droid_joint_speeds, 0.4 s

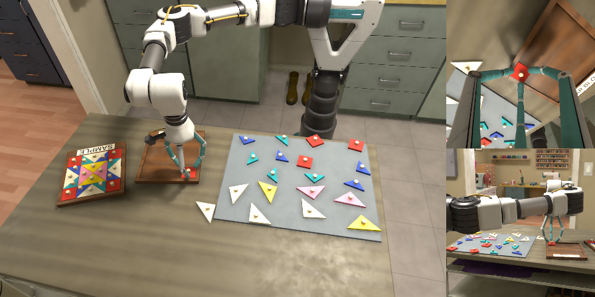R joints 103 60 -97 73 -87 92 -1, 608 -413 38, 0 0 -100, -97 -23 0, 36, tips 0 -24 199, 23 13 199, -21 12 199. Torso joints 287. Base. Camera 1143 -126 758, -65 -21 -73, -23 97 -7

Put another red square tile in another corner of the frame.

[0.06, -0.03, 0.05, 0.23, 0.03, 0.09, 0.24, 0.78, 0.000, 0.000, 0.000, 0.000, 0.000, 0.000, 0.000, 0.000, 0.000, 0.000, 0.000, 0.000, 0.000]
